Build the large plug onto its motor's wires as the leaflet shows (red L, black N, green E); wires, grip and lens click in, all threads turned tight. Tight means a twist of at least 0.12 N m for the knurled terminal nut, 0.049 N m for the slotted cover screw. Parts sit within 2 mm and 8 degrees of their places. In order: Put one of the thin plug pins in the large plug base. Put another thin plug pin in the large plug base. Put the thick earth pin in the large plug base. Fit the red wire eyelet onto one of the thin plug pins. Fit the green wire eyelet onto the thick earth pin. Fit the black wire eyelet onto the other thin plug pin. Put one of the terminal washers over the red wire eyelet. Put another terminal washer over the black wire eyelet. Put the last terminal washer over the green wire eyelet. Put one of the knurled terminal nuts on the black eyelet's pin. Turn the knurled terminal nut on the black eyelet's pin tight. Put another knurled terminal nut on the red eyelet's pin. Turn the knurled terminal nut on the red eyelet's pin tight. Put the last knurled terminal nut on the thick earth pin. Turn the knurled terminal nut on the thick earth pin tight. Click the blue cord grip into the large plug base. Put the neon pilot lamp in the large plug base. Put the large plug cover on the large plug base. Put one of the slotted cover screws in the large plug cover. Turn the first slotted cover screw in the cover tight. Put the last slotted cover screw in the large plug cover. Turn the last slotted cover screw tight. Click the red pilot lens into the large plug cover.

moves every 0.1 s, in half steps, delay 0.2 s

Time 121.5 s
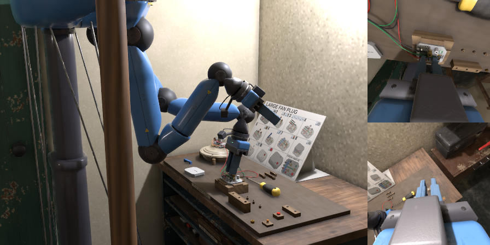C513 R574578568577564499498500400014e475599571 L544641626476597490537500407017e482574653

L500508500
hold
L500502500500500500493
L500502500500502500500
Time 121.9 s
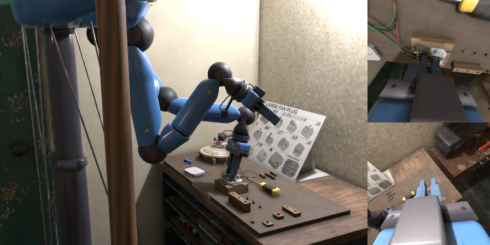C513 R574578568577564499498500400014e475599571 L545643626476597490536500407014e483573653

L499500502500512500500
L498502506500552500500
L500502508500594500500
L501502509500612500500
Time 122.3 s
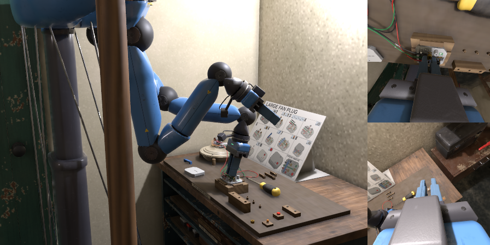C513 R574577568577564499498500400014e475599571 L545643627475597493527500404011e483572652

L503502509500614500500
L506500508500616500500
L506500506500616500500
L508502502498616499500
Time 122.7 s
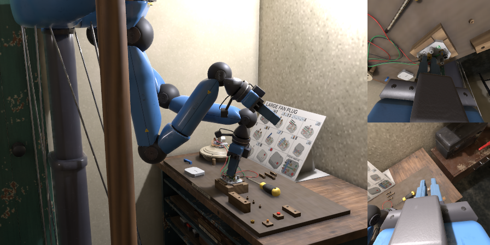C513 R574578568577564499498500400014e475599571 L545643629480597516438500422011e484570647

L508500500498606499510
L504500499500564500504
L499500497500510500500
L494502494500452500500
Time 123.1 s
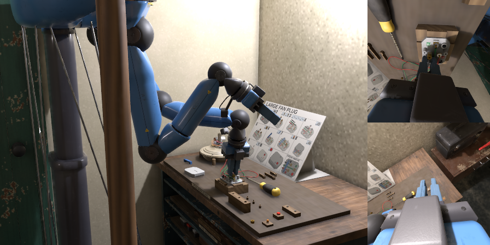C513 R574577568577564499498500400014e475599571 L547643630495597526402500481011e477576646

L493500496500406500500
L493498496500388500500
L494498494500386500500
L494498492498386499500
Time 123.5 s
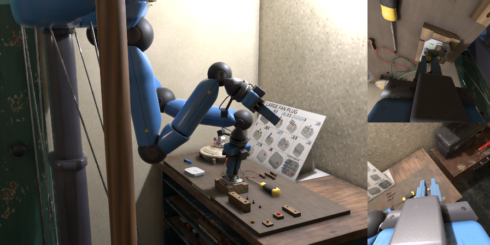C513 R574578567577564499498500400014e475599571 L545644629482597519428500430015e483571646

L496500492498386499500
L499500491500384500500
L501498490500394500492
L500500494499438502500
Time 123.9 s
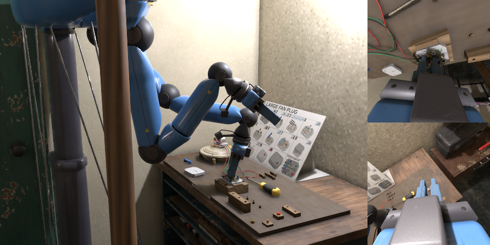C513 R574578568577564499498500400014e475599571 L545644627474597498508500400015e485570650

L498500499499490502500
L499500504500548500500
L500500508501594498500
L501500509500612500500
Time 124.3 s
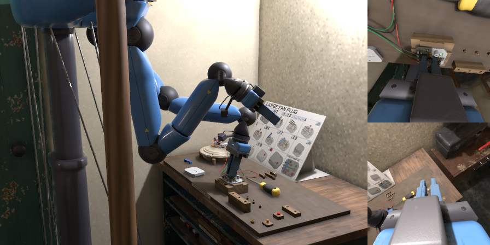C513 R574577568577564499498500400014e475599571 L545644627474596495519500402011e485571651

L501500509500614500500
L504500508498616499500
L505500506500616500500
L507500504500614500500
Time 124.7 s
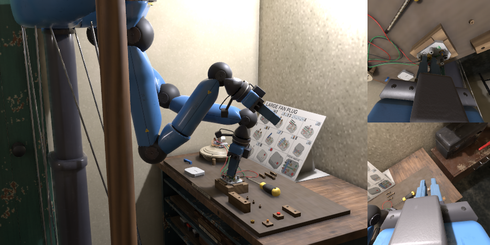C513 R574578568577564499498500400014e475599571 L545644629480597516438500422011e484570647

L508500502500606500510
L503500499500564500504
L499500497500510500500
L495500496498452499500
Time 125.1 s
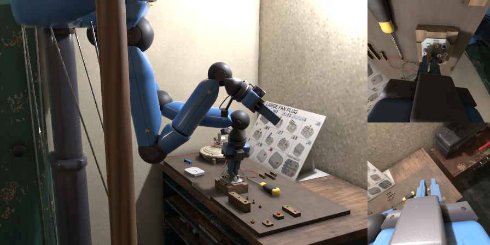C513 R574578568577564499498500400014e475599571 L547644630495596526402500481011e477576646

L491500495498406499500
L491498495500388500500
L492498493499386502500
L496498492499384502500
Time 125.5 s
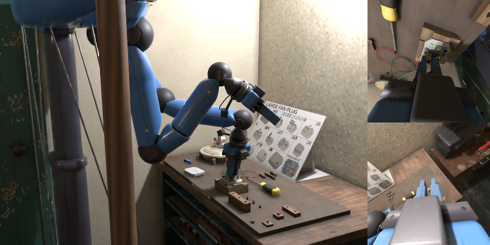C513 R574577567577564499498500400014e475599571 L545644629482597519428500430015e482571646

L497500491500384500500
L499500491500386500500
L499500491500394500492
L502498494500438500500
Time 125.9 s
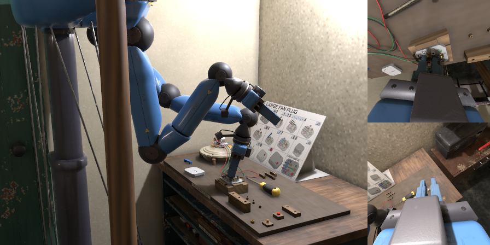C513 R574578568577564499498500400014e475599571 L545644627474597498508500400015e485570651

L498500499500490500500
L499500504500548500500
L498500508500594500500
L500500508500612500500
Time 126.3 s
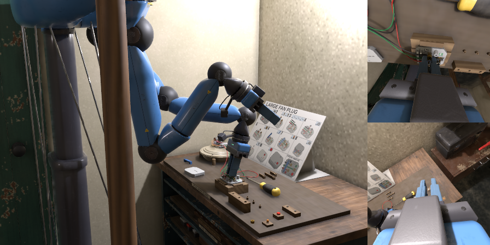C513 R574577568577564499498500400014e475599571 L545644627475597495519500402011e484571651

L501500509500616500500
L504500508500616500500
L505500506500614500500
L507500504500614500500
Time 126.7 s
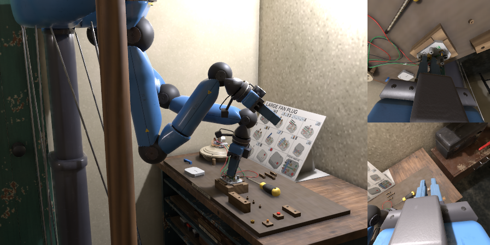C513 R574578568577564499498500400014e475599571 L545644629480597516437500422011e484570646

L508500502500606500510
L504500501500564500504
L498500499500510500500
L495500496498452499500
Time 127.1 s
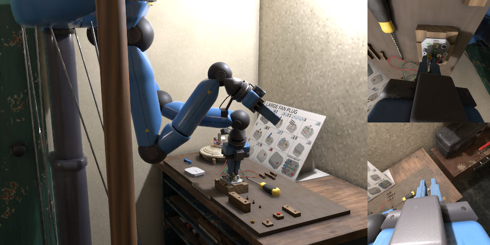C513 R574578568577564499498500400014e475599571 L547644630495596526402500481015e477576646

L493500496498406499500
L493500496500388500500
L494498494499386502500
L494498492499386502500
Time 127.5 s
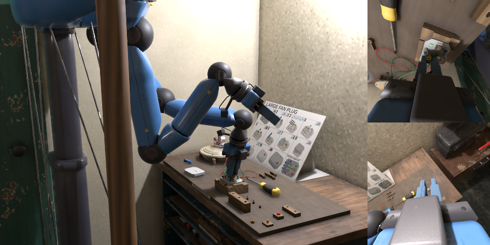C513 R574578567577564499498500400014e475599571 L545644629482597519428500430015e482571646

L495498490500386500500
L499498491500384500500
L500500492500394500492
L501500496500438500500
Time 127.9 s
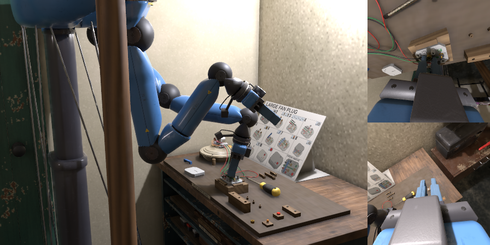C513 R574578568577564499498500400014e475599571 L545644627474597498508500400015e485570651

L500500500500490500500
L499500504500548500500
L498500506500594500500
L500500508500612500500
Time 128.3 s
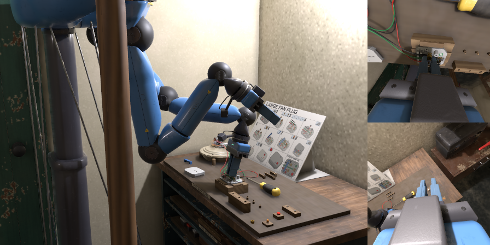C513 R574577568577564499498500400014e475599571 L545644627475597495519500402011e484571651

L501500509500614500500
L504500508500614500500
L505500506500614500500
L507500504500616500500
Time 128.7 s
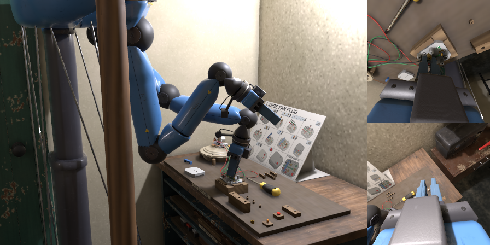C513 R574578568577564499498500400014e475599571 L545644629480597516438500422011e484570646

L506500502500608500500
L502500501500566500500
L500500500
L498500499499504502500
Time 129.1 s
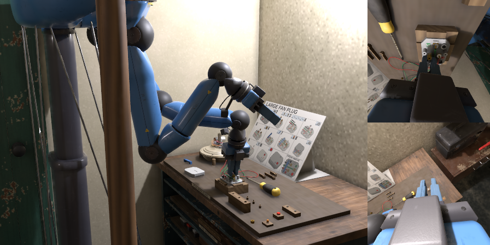C513 R574578568577564499498500400014e475599571 L547644630496596526402500482011e476576646

hold
hold
L496500499498496499510
L496500499498486499504
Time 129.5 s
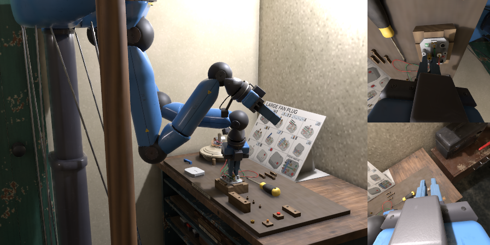C513 R574578568577564499498500400014e475599571 L547644630495596526401500484011e477576646

L493500496500446500500
L491500495500406500500
L492500493499388502500
L494498492499386502500
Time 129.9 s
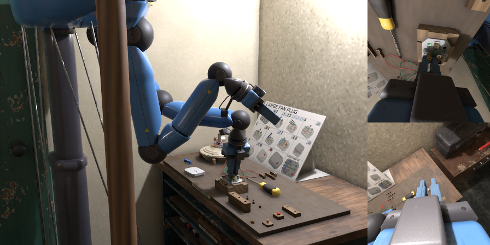C513 R574577568577564499498500400014e475599571 L546644629487597522415500448015e480573646

L494498492500386500500
L496498492500384500500
L498498493500384500500
L500498492500394500492
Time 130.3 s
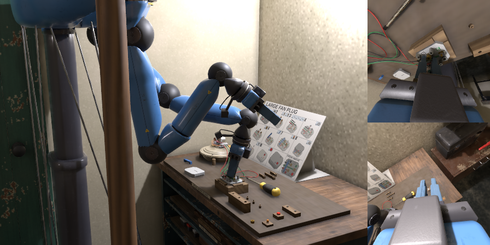C513 R574578567577564499498500400014e475599571 L545644627474597504486500401015e485569649

L500500494500438500500
L501500498500490500500
L499500504500548500500
L500500508500594500500
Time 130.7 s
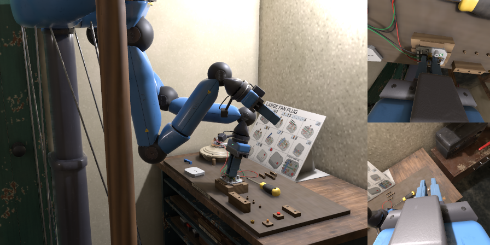C513 R574577568577564499498500400014e475599571 L545644626475597492533500405011e484572652

L500500508500612500500
L501500509500614500500
L504500508500616500500
L505500506498616499500
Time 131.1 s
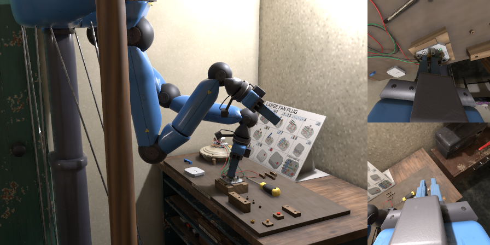C513 R574578568577564499498500400014e475599571 L545644629476597511457500410011e485569647

L505500504498616499500
L506500502500606500510
L504500499500562500504
L499500497500510500500
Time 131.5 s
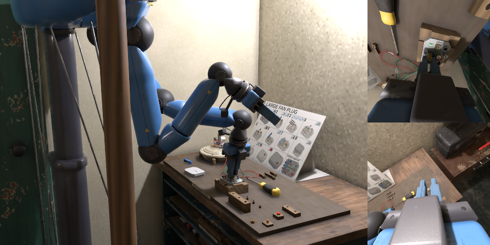C513 R574578568577564499498500400014e475599571 L547644630493597525404500474011e478575646

L493500496500452500500
L491500495499406502500
L493498496500388500500
L494498494500386500500
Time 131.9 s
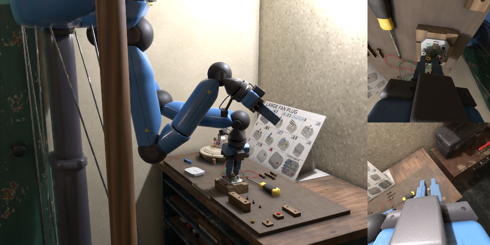C513 R574577567577564499498500400014e475599571 L546644629486597522415500448015e481572645

L494498492500386500500
L496498492500384500500
L499500491500384500500
L499500491500394500492
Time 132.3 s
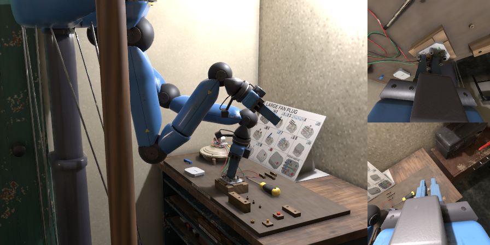C513 R574578568577564499498500400014e475599571 L545644628474597504486500401015e485569649

L500500494500438500500
L500500500498490499500
L501500504498548499500
L500500508500594500500
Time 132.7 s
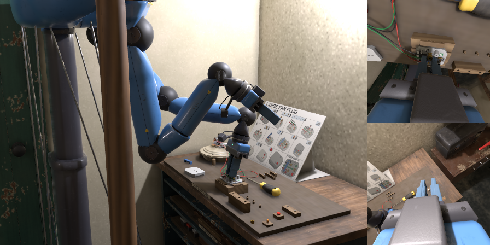C513 R574577568577564499498500400014e475599571 L545644626475597491534500406015e483572652

L500500508502612501500
L501500509500614500500
L502500507500614500500
L505500506500616500500
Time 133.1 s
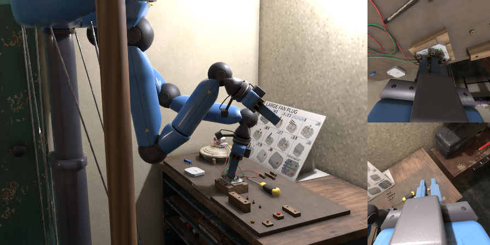C513 R574578568577564499498500400014e475599571 L545644629476597511456499410011e485569647

L507500504500616500500
L508500502498606499510
L502498501500564500504
L498500499500510500500
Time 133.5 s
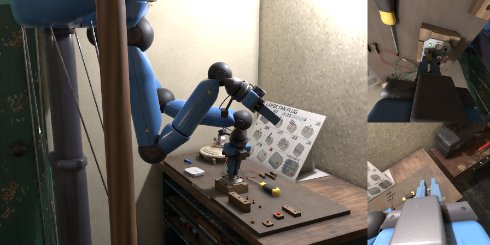C513 R574578568577564499498500400014e475599571 L547644630493597525404500473011e478575646

L495500496500452500500
L493498496500406500500
L493498496500388500500
L494500494500386500500
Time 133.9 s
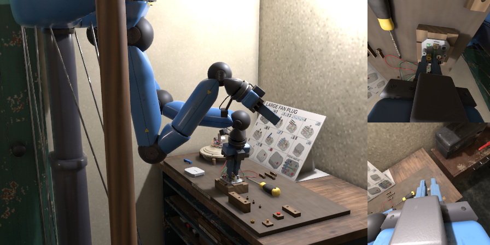C513 R574577567577564499498500400014e475599571 L546644629486597522415500448015e481572645

L494500492500386500500
L495498490500384500500
L499498491500384500500
L500500492500394500492
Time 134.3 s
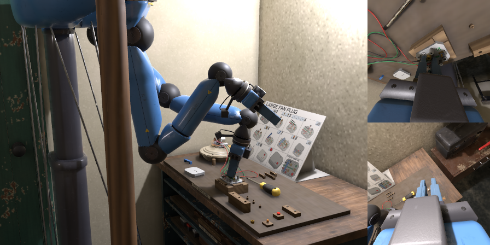C513 R574578568577564499498500400014e475599571 L545644627474597504486500401015e486569649

L499500496500438500500
L498500499500490500500
L501500504498550499500
L500500506500594500500
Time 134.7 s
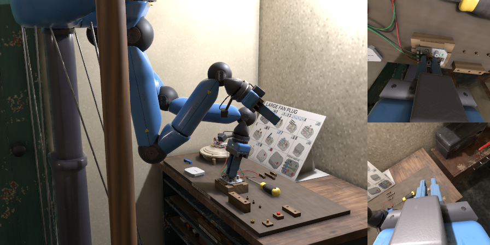C513 R574577568577564499498500400014e475599571 L545644627475597492533500405015e483572652

L500498508500610500500
L501498509500614500500
L504500508500616500500
L506500506501616498500
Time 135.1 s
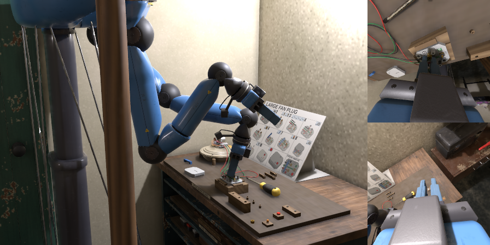C513 R574578568577564499498500400014e475599571 L545644628475596508467499406011e486569649

L507498504498616499500
L508498502498606499510
L504500499500564500504
L499500497500510500500
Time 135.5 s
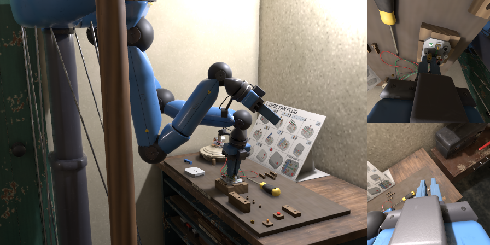C513 R574578568577564499498500400014e475599571 L547644630493597525404500474011e478575646

L495500496500450500500
L492500498500406500500
L493500496500388500500
L494500494500386500500
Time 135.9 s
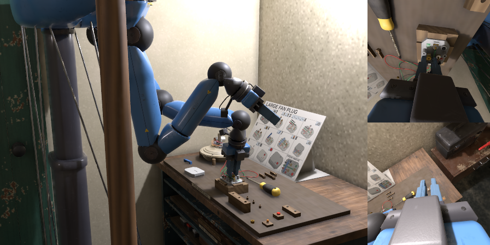C513 R574577567577564499498500400014e475599571 L546644629486597522415500448015e481572646

L494498492500386500500
L495498490500384500500
L499498491500384500500
L500498492500394500492
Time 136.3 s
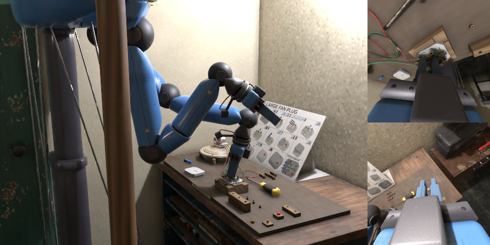C513 R574578568577564499498500400014e475599571 L545644627474597504486500401015e485569649

L499500496500438500500
L498500499500490500500
L499500504500548500500
L500500508500594500500
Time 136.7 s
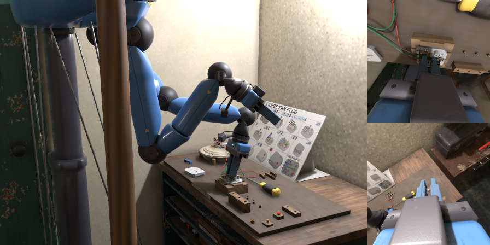C513 R574577568577564499498500400014e475599571 L545644626476597492533500406011e483572652

L501500509500612500500
L502500507500616500500
L504500508500614500500
L505500506500614500500
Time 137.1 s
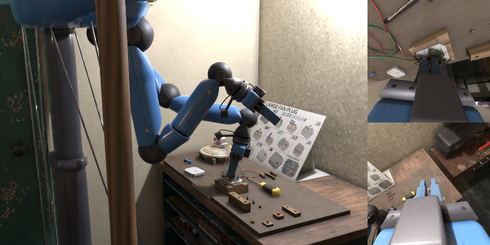C513 R574578568577564499498500400014e475599571 L545644628477597512456500410011e485569647

L507500504500616500500
L508500502499608502500
L504500499500566500500
L501500498500522500500
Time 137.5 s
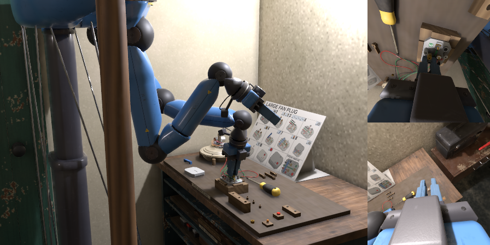C513 R574578568577564499498500400014e475599571 L547644630493596525403500474011e478575646

hold
hold
L497500497498496499510
L497500497498486499504
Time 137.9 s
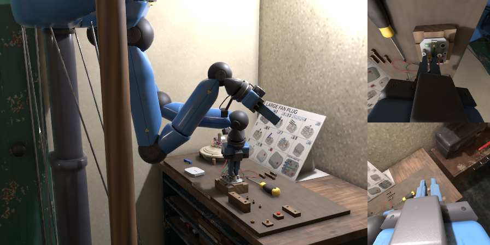C513 R574578568577564499498500400014e475599571 L547644630495596526401500484011e477576646

L493500496498448499500
L491500495498406499500
L490500493499386502500
L492500491499384502500
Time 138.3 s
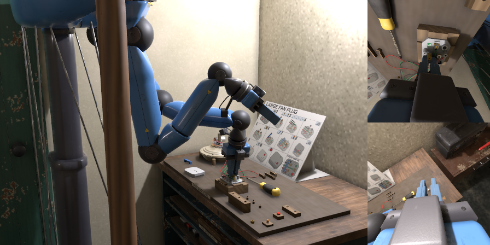C513 R574577568577564499498500400014e475599571 L546644630487597522414500448011e481573646

L495500490500384500500
L497498491500386500500
L499498491500386500500
L500498492500394500492
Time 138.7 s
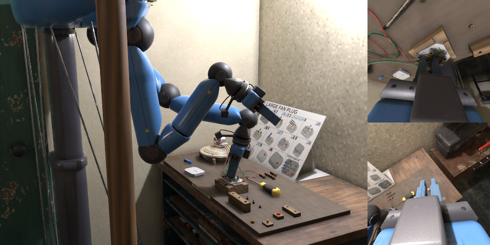C513 R574578567577564499498500400014e475599571 L545644627474597504486500401015e486569649

L501498496500436500500
L500500500500490500500
L499500504500548500500
L498500508500594500500
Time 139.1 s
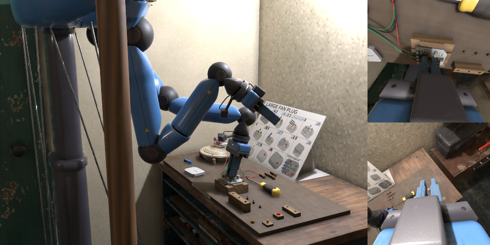C513 R574577568577564499498500400014e475599571 L545644626475596491534500406011e484572652

L500500508500612500500
L501500509500614500500
L504500508500616500500
L505500506500616500500
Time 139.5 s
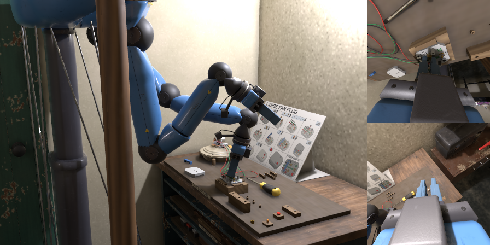C513 R574578567577564499498500400014e475599571 L545644628476597511456500410011e485569647

L505500504498614499500
L506500502498606499510
L504500501500564500504
L498500499500510500500
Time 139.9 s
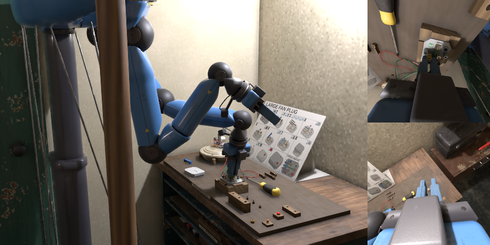C513 R574578568577564499498500400014e475599571 L546644630491597524407500465011e480573646

L494500498500452500500
L493498496500406500500
L494498494499388502500
L494500494499386502500
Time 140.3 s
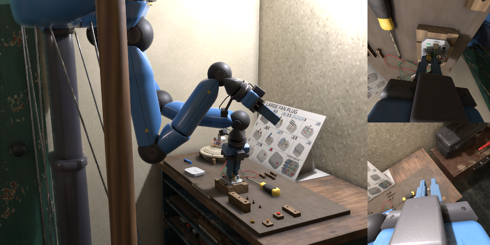C513 R574577567577564499498500400014e475599571 L546644629487597522415500448015e481573646

L494500494500386500500
L495498490500384500500
L497498491500384500500
L500498492500394500492
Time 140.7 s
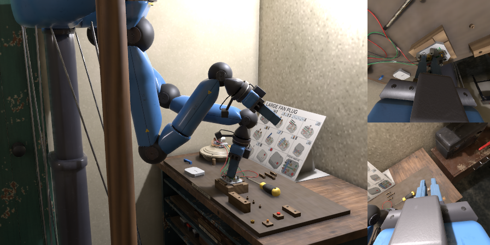C513 R574578568577564499498500400014e475599571 L545644627474597503486500401015e485569649

L502500494500438500500
L501500498500490500500
L499500504500548500500
L500500508500594500500
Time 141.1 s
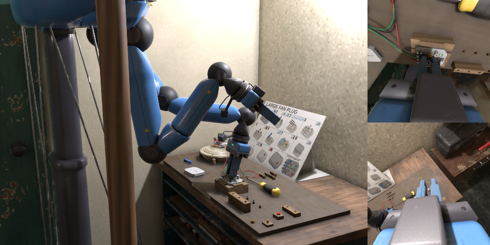C513 R574577568577564499498500400014e475599571 L545644626475597491533500405011e483572652

L500500508500612500500
L501500509500616500500
L504500508500616500500
L505500506500614500500
